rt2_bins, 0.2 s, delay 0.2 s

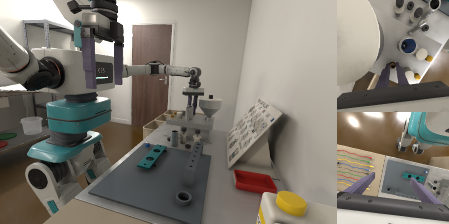R 331 -252 347, 0 0 -100, 0 100 0, 128. L 532 396 126, 0 0 -100, -87 -50 0, 21. Base. Camera 618 -711 394, -21 95 -24, 97 22 6

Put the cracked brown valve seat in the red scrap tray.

0 128 128 128 128 128 128 0 128 128 149 128 128 126 255 128 128 128
